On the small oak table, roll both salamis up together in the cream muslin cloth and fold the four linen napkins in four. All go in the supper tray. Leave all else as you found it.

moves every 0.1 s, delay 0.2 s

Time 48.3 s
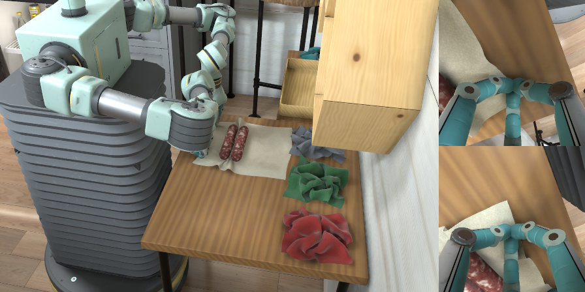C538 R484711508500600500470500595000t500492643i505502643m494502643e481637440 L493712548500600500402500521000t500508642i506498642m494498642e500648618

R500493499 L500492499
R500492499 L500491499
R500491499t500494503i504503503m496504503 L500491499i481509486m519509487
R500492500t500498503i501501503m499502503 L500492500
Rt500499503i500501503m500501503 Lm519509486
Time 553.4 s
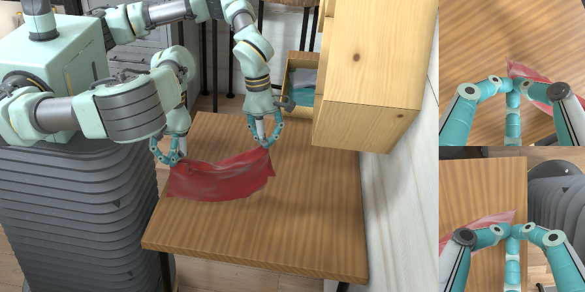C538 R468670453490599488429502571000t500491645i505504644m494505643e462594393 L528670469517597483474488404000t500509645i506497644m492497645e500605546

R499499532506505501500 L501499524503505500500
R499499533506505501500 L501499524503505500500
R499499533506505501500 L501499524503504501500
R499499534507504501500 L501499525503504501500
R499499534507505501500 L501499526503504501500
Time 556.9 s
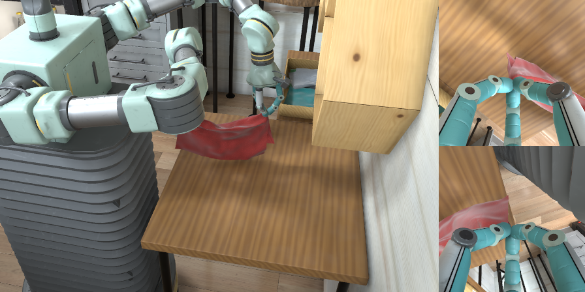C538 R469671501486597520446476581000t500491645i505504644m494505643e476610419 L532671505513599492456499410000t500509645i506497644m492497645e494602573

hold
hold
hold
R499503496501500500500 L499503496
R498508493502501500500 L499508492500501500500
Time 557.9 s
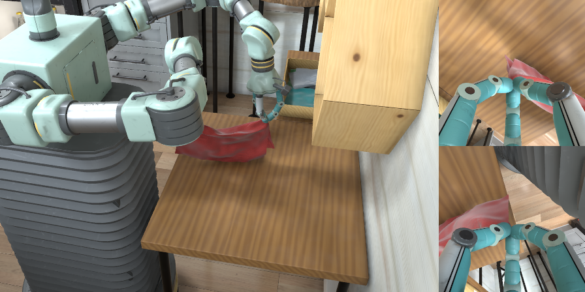C538 R469674499487596523447473580000t500491645i505504644m494505643e476613415 L532674503512599492455499411000t500509645i506497644m492497645e495604570

R499509486504501500500 L499508484
R499508485504501500500 L499507483499501500500
R499507484504501500500 L499506483
R499506483504502500500 L499506482499501500500
R499506483504501500500 L499505482
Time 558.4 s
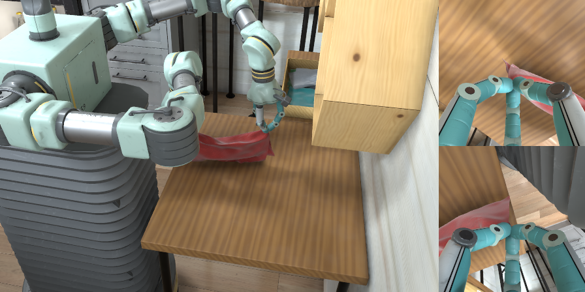C538 R469679493487595529448468579000t500491645i505504644m494505644e475619407 L532679496512599492454498411000t500509645i506497644m492497645e498607565

R499506482504501499500 L499506481
R499507481503501499500 L500506481499501500500
R499507482503501499500 L500507481
R500507482503501500500 L500507482499501501500
R499509483504500500500 L499508483499500501500
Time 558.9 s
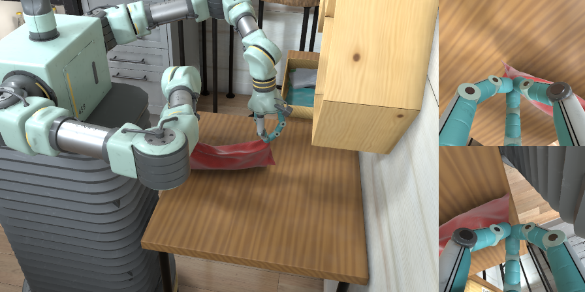C538 R469682487488593534449465579000t500491645i505504644m493505644e471623397 L532681489512599491453497412000t500509645i506497644m492497645e500609559

R500510482504500499500 L499510483498500501500
R499512482504500499500 L499511482
R499513482503501499500e487510479 L500513482498500501500
R499514482503501499500 L499514483498500501500
R500514483503501499500 L500514484497500501500
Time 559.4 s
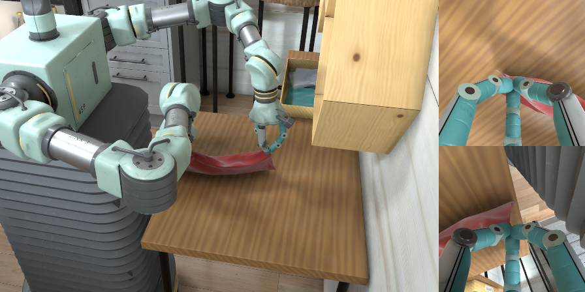C538 R469686480489591539449461577000t500491645i505504644m493505644e466628388 L532686482510599489453495412000t500509645i506497644m492497645e501613553

R499509488 L499509489
R499505494
hold
hold
L499499501
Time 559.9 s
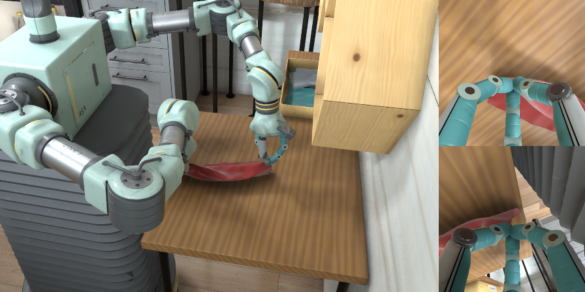C538 R469691474490590543450459576000t500491645i505504644m493505644e461632381 L532691476509599486453492412000t500509645i506497644m492497645e502618549

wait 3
R499499501 L499499501
hold
hold
R500504496501500499500 L499504495499501500500
R500509490502500499500 L500509490498501501500
R499514485503500499500 L500514485
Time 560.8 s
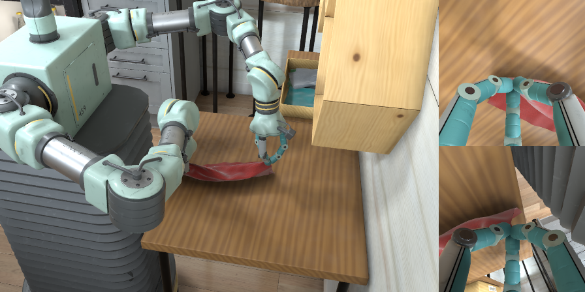C538 R470691474490590542450459576000t500491645i505504644m493505644e461632381 L532691476509599486453492412000t500509645i506497644m492497645e502618549

R499515483 L500515484497500501500
R499514484502500499500 L499514485497500501500
R499513485502501498500 L499513486497500501500
R499513486502501498500 L499512487497500501500
R499513486 L499512486497500501500
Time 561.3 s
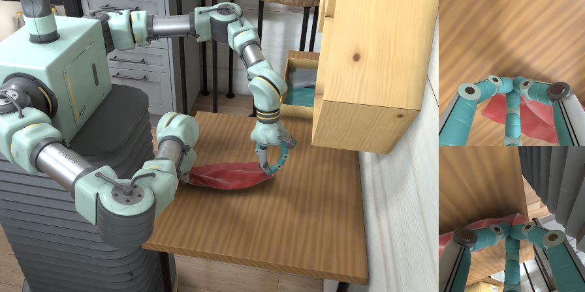C538 R470696469491589545449457575000t500491645i505504644m493505644e456636376 L532696471507598483452489413000t500509645i506497644m492497645e503622545

R500513486502500499500 L499512486497500501500
R500513486 L500512487
R499512487502500499500 L500512488497500500500
R499512488 L499512488497500500500
R499512488501501499500 L499512488497500500500
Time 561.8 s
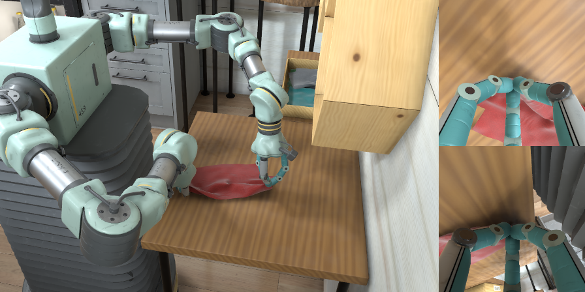C538 R470702463493588548449456574000t500491645i504504644m493505644e450640370 L532702465506598479453485413000t500509645i506497644m492497645e503627541

R499512488501501499500 L500512488497500501500
R500511488 L500511489497500501500
R499510489501500499500 L500510490
R499507493 L499507493498501500500
hold
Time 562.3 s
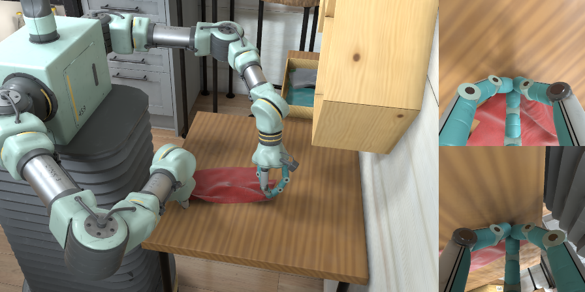C538 R470707458495587549449455573000t500491645i504504644m493505644e445643366 L533707460505597476453481414000t500509645i506497644m492497645e503633537

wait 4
Li489506493m514506492
R499498500i490493493 L499498500t500492496i490505494
R499497499t500507497i494495496m506496497 L499497500t500495497i494503496m509504495
R499496499t500499499i503501500m498500500 L500496499t500502500i502498500m501499499
R499496498t500493501i510505502m492504503 L500495498t500508502i509495503m494495502
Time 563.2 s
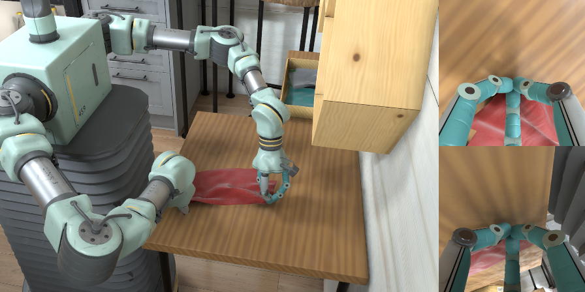C538 R470709456495587550449455573000t500491645i505503644m493505644e443644365 L533709458504597474452479415000t500509645i506497644m492497645e503635536

R498496498t500493501i510505503 L500495497i509494503
R498496497t500489502i511507503m490506503 L501495497t500511502i511493503m489493502
R497495496t500495501i506503501m495503501 L502496496t500504501i505497501m495497501
R497495495t500493500i507504500m493504500 L502495496t500507500i507496500m493496500
R497495495t500497500i503502500m497501500 L502495495t500502500i503499500m497498500
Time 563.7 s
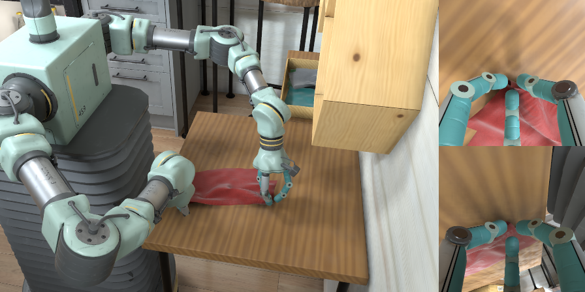C538 R469708455495587550449455573017t500483646i514508646m486508646e442643364 L533708457504597474452479415017t500517647i514492646m486492647e503634535

R497495496t500494500i505503500m495503500 L501494496t500506500i505497500m495497500
R497494497 L501493497t500503500m497498500
R498492498499500500500t500496500i504502500m496502500 L500491498t500504500i504498500m496498500
R499489499498500500500i503502500m497502500 L500489499m497498500
R499486500496500500500t500498500m498501500 L499486499t500503500i502499500
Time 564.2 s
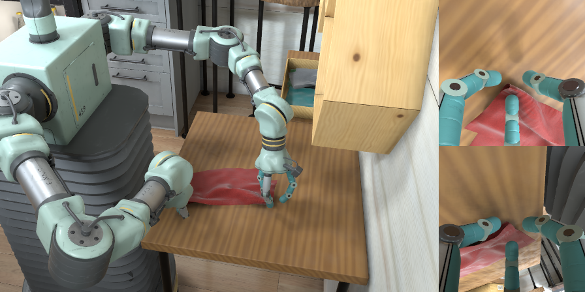C538 R469707453495587550449455573031t500476647i520512647m480512647e440642362 L534707455504597474452479415031t500524647i520488647m480489647e502633532

R499483500494500500500t500499500e510483505 L499484500
R499480501493500499500e512480507 L498481500
R499479501492500499500e513479508 L499480501
R499484501e510483507 L499484501
Re506490504 L499490501
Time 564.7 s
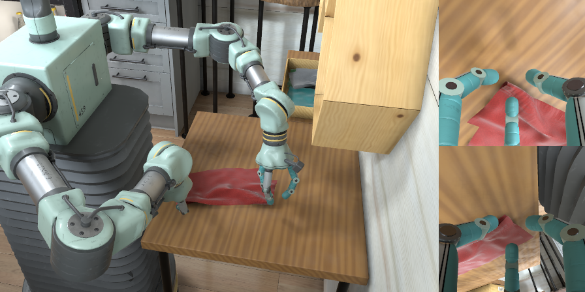C538 R468701452495589545449459575039t500472647i524514647m476514647e442637363 L534701454504597474452479415039t500528647i524487647m476486647e502630532

hold
R499499501
hold
hold
hold
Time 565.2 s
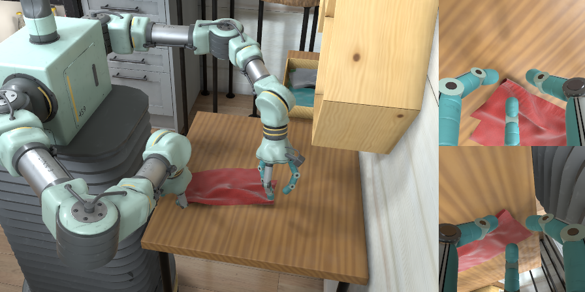C538 R468698452496591541449463577039t500472647i524514647m476514647e444633364 L534698454504597474452479415039t500528647i524487647m476486647e502628532

hold
R499499502 L499499502
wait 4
R502497508498500498500 L500499505
R506496514495501497500 L501500510499501498500
R510495522492502495500 L502501514499502497500
R514496527491503493500t500501500 L502502515498503497500t500499500
R517496531490504492500 L502502515498503497500
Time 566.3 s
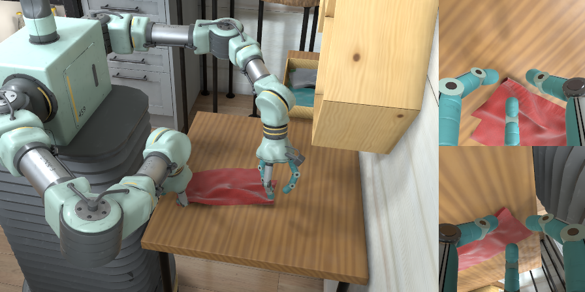C538 R469697453497592539448465578039t500472647i524514647m476514647e447632366 L534698455505596474452479415039t500528647i524487647m476486647e503628533

R520496532490504491500i499499500m501499500 L502502514498503497500
R523496534489505490500 L502501514499503497500
R525497535489505490500t500501500 L502501514499503497500
R528498536489505489500 L502501514499503497500
R530499536489505489500m501500500 L502502515498502497500
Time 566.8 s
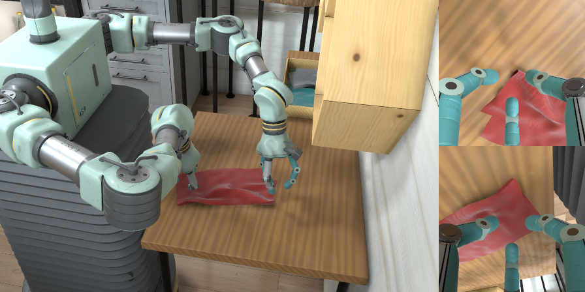C538 R477696465508596526449482584038t500473647i523514647m477513647e461628381 L536699460508596471448480417038t500527647i524487647m476486647e503629541

R533500535490506489500t500504498i495497498m505497498 L502502514498502497500
R535502534491506489500t500502500i498499500m502499500 L502502514498502497500t500499500i499500500m501500500
R536505532492506489500t500504499i495497498m505497498e517493554 L502501514499503497500
R538507529492505489500t500500501i500500501m500500501 L502502514499503497500
R538509527493505490500t500502499i496498499m504498499 L502501513499503497500
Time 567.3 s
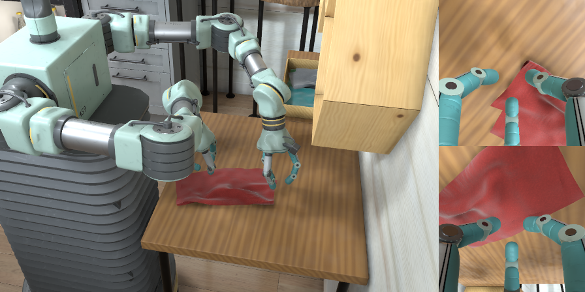C538 R491697478523597510455502589031t500476646i520512646m480511646e474623405 L537700466511594469444480420038t500527647i524487647m476486647e503630547

R536510524494505491500t500499501i501501501m499501501 L502502513498503497500m501501500
R533510521495505492500 L502502513498503497500
R528508517496504493500t500499501 L502501513499502497500
R518505511497502495500
R509502505499501497500 L500500504500501499500
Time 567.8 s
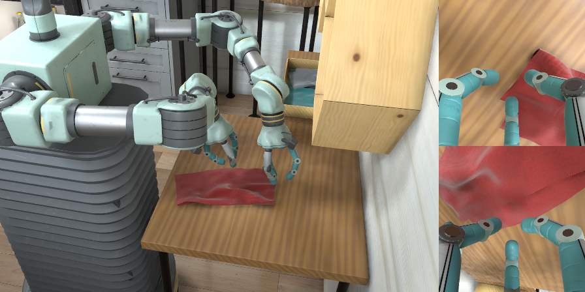C538 R507701489536593498463516591029t500477646i519511646m481511646e479623424 L539701472513593466440481423036t500526647i523487647m478487647e502630554

L499499501
hold
hold
hold
hold
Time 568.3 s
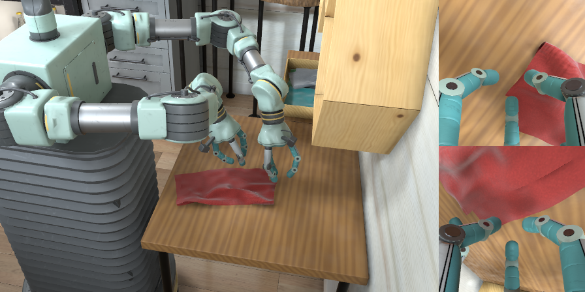C538 R512702491540591495466520592030t500477647i520512646m481511646e479624429 L540702474514593466438481424036t500526647i523487647m478487647e502631556

hold
R498499498 L499498498
hold
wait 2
L498499499
hold
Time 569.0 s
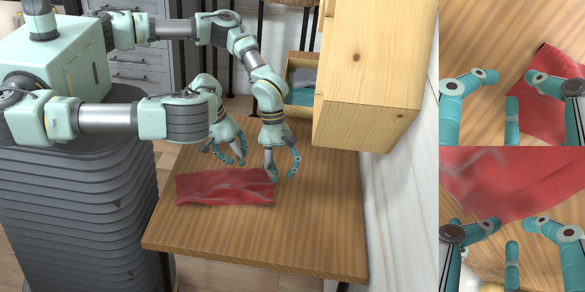C538 R512702491540591495466520592030t500477647i520512646m481511646e479624429 L540702474514593466438481424036t500526647i523487647m478487647e502631556

hold
R499502499 L498503499
R499507499 L498507499
R499511499 L499511499
R499512499 L499512499
R499509499 L499510499
R499507499 L499507499
R499504500 L498504500
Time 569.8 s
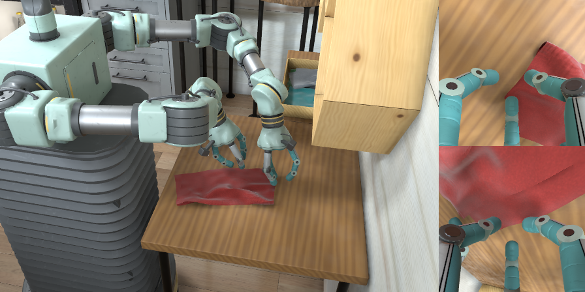C538 R512705491540592495466520592030t500477647i520512646m481511646e479626429 L539705474514593466438481424036t500526647i523487647m478487647e502633555

R499503500 L498503500
R499503500 L498503500
R499503499 L499504500
hold
hold
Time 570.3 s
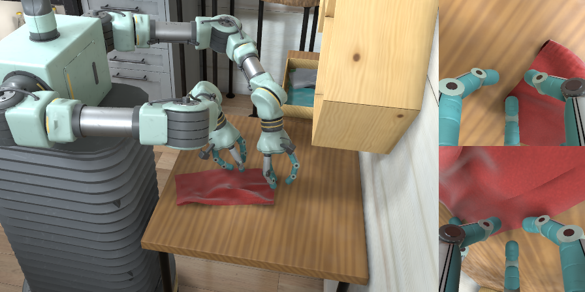C538 R512708491540591495466520592030t500477647i520512646m481511646e479628430 L539708474514593466438481424036t500526647i523487647m478487647e502634555

Ri501500501
Lm499499500
hold
Lm498499500
hold
Ri502501501
Ri503501501 L498500500m498499501
L498500503
L498500506
Ri503501502 L498499508
L499499508m497498502
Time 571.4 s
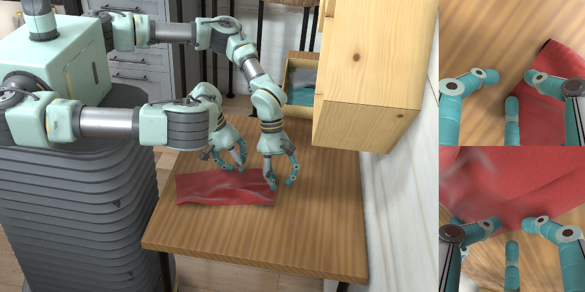C538 R512709491540592495466520592029t500477647i519511646m481511646e479629429 L539709474514593466438481424036t500526647i523487647m478488646e502635555

Ri504501502 L499499508
L499499507m497497502
L498499507
L498499508m496497502
L497500508
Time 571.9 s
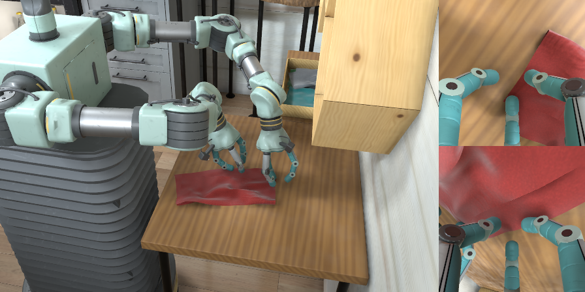C538 R512709491540592495466520592029t500477647i519511647m481511646e479629429 L539709477514593466438481424035t500526647i523487647m479488646e501635558

Ri505502501 L497500508m495497501
L497500508
L497500508
L497499508
L496499508m495497502
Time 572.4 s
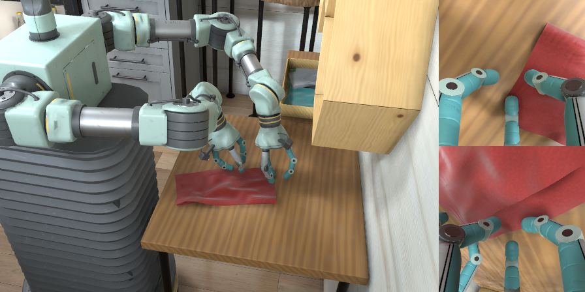C538 R512709491540591495466520592030t500477647i519511646m481511646e479629429 L539709480514593466438481424035t500526647i523487647m479488646e500635561

Ri505502502 L496499508
L497500506m495497502
L498500504
hold
hold
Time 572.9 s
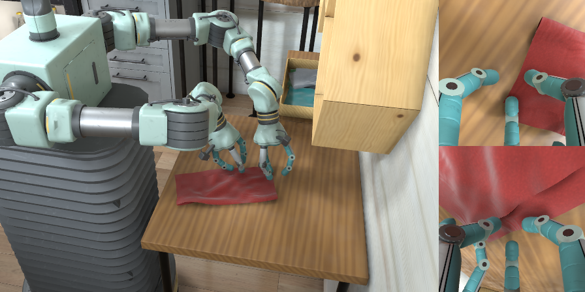C538 R512709491540591495466520592030t500477647i520511646m481511646e479629429 L538709484514593466438481424036t500526647i523487647m478487646e500634565

Ri505502502
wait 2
L498500502
L498500505
L498500507
L498500508
L498500507
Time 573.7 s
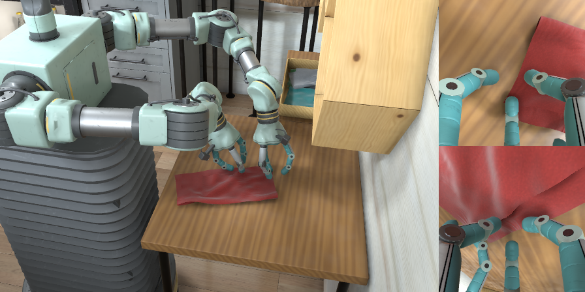C538 R512709491540591495466520592030t500477647i520511646m481511646e479629429 L538709485514593466438481424036t500526647i523487647m478487646e499634566

Ri506502502 L498500508
L498500508
L498500507m495496502
L498500505
Ri506503502
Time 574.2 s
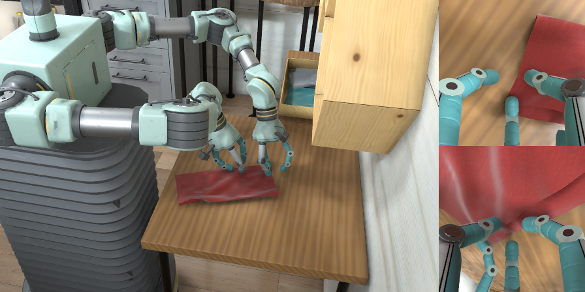C538 R512709491540591495466520592030t500477647i520511646m481511646e479629429 L537709488514593466438481424036t500526647i523487647m478487646e499634569

hold
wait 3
R498498500 L499498500
R498496500 L499496500
R498494501 L499494499
R498493501 L498493499
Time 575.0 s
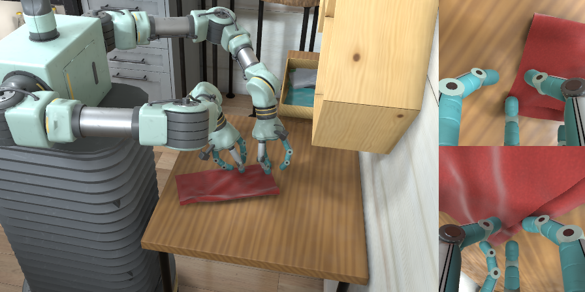C538 R512708491540591495466520592031t500477647i520512647m481511646e479629429 L537708490514593466438481424037t500526647i523487647m477487647e498634570

R498492501i502501501 L498491499m497499501
R498491500i498499500 L498491499m501501500
R498491500i496498499 L499490499m504503499
R498491499i495498498 L499491499m504503498
R499492499499499500500 L499491500500499500500
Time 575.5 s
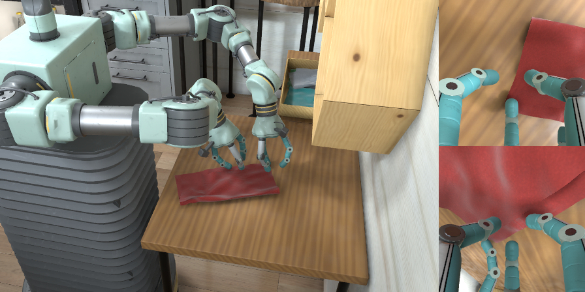C538 R511706492540591495466520592033t500477647i524513648m481511646e479627430 L537706490514593466438481424039t500526647i523487647m474484648e498633570

R499492498499497501500t500499500i499500499m499501500 L498492502500498501500t500501500m501501499
R499492496498495501500 L497492504500495502500
R498492493497492502500t500498500i502501500m498501500 L497492505500492504500t500502500i501500500m499499500
R497492490496490503500m498501500 L496492507501489505500
R497492488495487505500t500497500i503501500m497501500 L495492509501487507500t500502500i502499500m498499500
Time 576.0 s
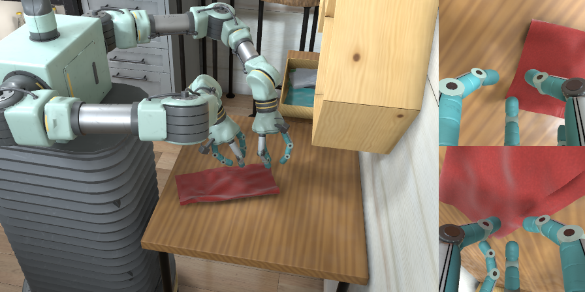C538 R511703491539592495463521591032t500476647i520512647m480512646e479625429 L537703490514593466440481422037t500527647i523487647m477487647e498631571

R497492486494484506500i502501500 L493492511501484508500i502499500m498499500
R497491485494482506500t500496500i503502500m496502500 L492492512501482509500t500502500i503498500m497498500
R496492483494479506500 L491493513502480509500m498499500
R496493482493478507500t500497500i503502500m496502500 L491494513502479510500t500503500i503498500m497498500
R496494481493477507500t500498500 L490494511503478510500m498499500
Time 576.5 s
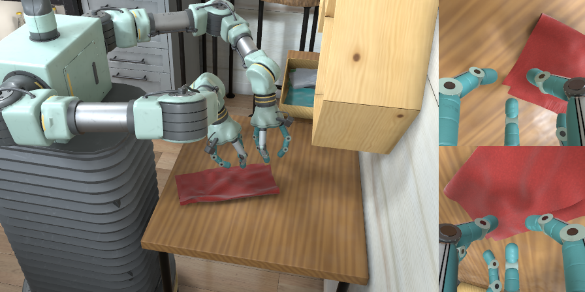C538 R510700486534594496443524579040t500472647i524514647m476514646e479620425 L535701495511595470461476411043t500530647i526485647m474485647e497629573

R496495482494478507500t500497500i503502500m497502500 L489495509503477509500t500503500i502499500m497499500
R496496482495479507500 L489496507503478509500
R496497483495479506500t500497500i503502500m497502500 L488497505503479508500t500503500i502499500m498499500
R496498483495480506500m498501500 L488498503504480507500i502499500
R496498484496480506500t500497500i503501500m497501500 L486498502504480507500t500503500i503498500m497498500
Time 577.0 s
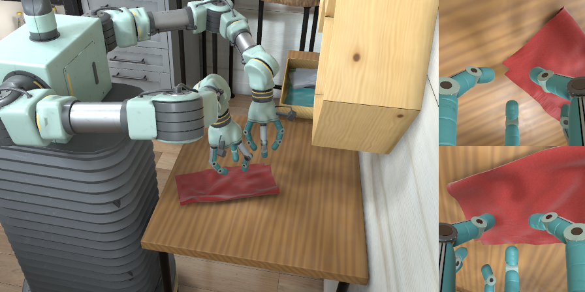C538 R509699479525597497420523555048t500468647i527516647m472516646e477616418 L531699499507597476493477403050t500533647i528484647m471484647e497627575

R496499483496480506500i502501500 L484498500505480507500
R497499483497480506500t500497500i503501500m497502500 L484498500505480507500t500503500i503498500m497498500
R496499483497479506500i502501500 L483498499505480506500
R496499483497480506500t500497500i503502500m498502500 L482499499505480506500t500503500i503498500m498498500
R496499483497480506500 L481499498505480505500m498499500
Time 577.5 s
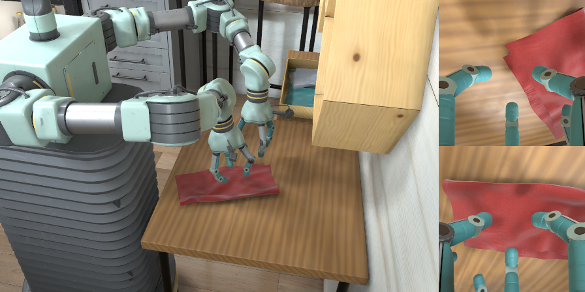C538 R507699473518598497406518529056t500464647i531518647m468518647e476614413 L526699500503599484523483404058t500537647i532482647m468482647e497626574

R496500484498480505500t500497500i503502500m498501500 L481499498505480505500t500503500i503499500m497498500
R497500485498480505500 L481499498505480504500i502499500m498499500
R497500486498480505500t500497500i502501500m498501500 L482499497505481503500t500503500i502499500m498499500
R497499488498481504500t500498500m498501500 L482499497505481502500
R497499489499482504500t500498500i502501500m498501500 L483499497504482502500i502499500m498499500
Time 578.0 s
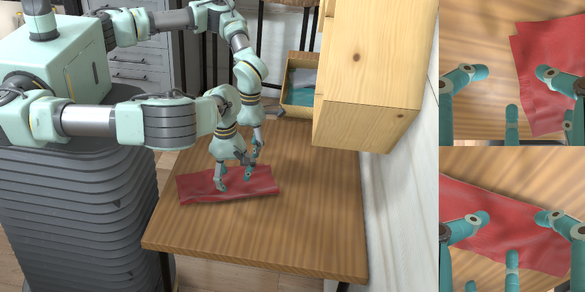C538 R506699466511599498401511500063t500460647i534520647m466520647e474612408 L518699500499600491550492414065t500541647i535480647m465480647e498626572

R498500491500483503500 L483499496503483501500
R498501492500483503500t500498500i502501500m498501500 L483499496503483501500t500501500i502499500m498499500
R498501493500484503500 L484500494502484500500
R498502494499485503500t500498500i502501500m498501500 L485500494502484500500t500502500
R498502494500485503500 L485501493502485500500m499499500
